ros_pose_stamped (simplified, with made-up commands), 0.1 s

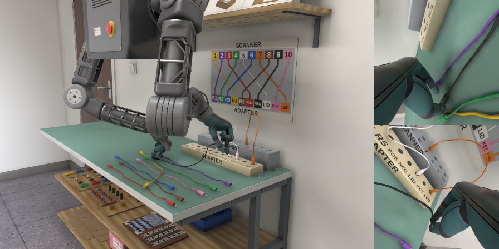R 290 -173 122, 0 -42 -91, 100 1 -1, 0, tips 15 37 125, 16 60 127, 7 44 66, -10 42 59. L 221 193 24, -18 63 -76, -96 -27 1, 12, tips 15 -28 124, 15 -66 126, 6 -43 74, -10 -40 66. Base. Camera -510 -971 444, 60 77 -20, 79 -61 0
right_pose: {position: {x: 0.2896, y: -0.1728, z: 0.1221}, orientation: {x: 0.687, y: 0.694, z: -0.154, w: 0.151}}
right_gripper: {position: 0.0000}
right_thumb: {thumb_x: 0.0153, thumb_y: 0.0375, thumb_z: 0.1246}
right_index: {index_x: 0.0156, index_y: 0.0595, index_z: 0.1267}
right_middle: {middle_x: 0.0069, middle_y: 0.0438, middle_z: 0.0662}
right_ring: {ring_x: -0.0099, ring_y: 0.0415, ring_z: 0.0589}
left_pose: {position: {x: 0.2207, y: 0.1927, z: 0.0238}, orientation: {x: -0.747, y: 0.566, z: 0.279, w: 0.207}}
left_gripper: {position: 0.0119}
left_thumb: {thumb_x: 0.0150, thumb_y: -0.0277, thumb_z: 0.1243}
left_index: {index_x: 0.0150, index_y: -0.0658, index_z: 0.1257}
left_middle: {middle_x: 0.0064, middle_y: -0.0433, middle_z: 0.0745}
left_ring: {ring_x: -0.0099, ring_y: -0.0403, ring_z: 0.0659}
base: {forward: 0.0000, left: 0.0000, turn_left: 0.000}

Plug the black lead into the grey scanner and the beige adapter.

right_pose: {position: {x: 0.2897, y: -0.1727, z: 0.1222}, orientation: {x: 0.687, y: 0.694, z: -0.154, w: 0.151}}
right_thumb: {thumb_x: 0.0160, thumb_y: 0.0453, thumb_z: 0.1224}
right_index: {index_x: 0.0172, index_y: 0.0509, index_z: 0.1236}
right_middle: {middle_x: 0.0069, middle_y: 0.0438, middle_z: 0.0664}
right_ring: {ring_x: -0.0100, ring_y: 0.0415, ring_z: 0.0590}
left_pose: {position: {x: 0.2224, y: 0.1964, z: 0.0108}, orientation: {x: -0.747, y: 0.567, z: 0.279, w: 0.207}}
left_gripper: {position: 0.0113}
left_thumb: {thumb_x: 0.0152, thumb_y: -0.0280, thumb_z: 0.1250}
left_index: {index_x: 0.0148, index_y: -0.0657, index_z: 0.1256}
left_middle: {middle_x: 0.0063, middle_y: -0.0432, middle_z: 0.0747}
left_ring: {ring_x: -0.0099, ring_y: -0.0405, ring_z: 0.0654}
base: {forward: -0.0001, left: 0.0001, turn_left: 0.000}
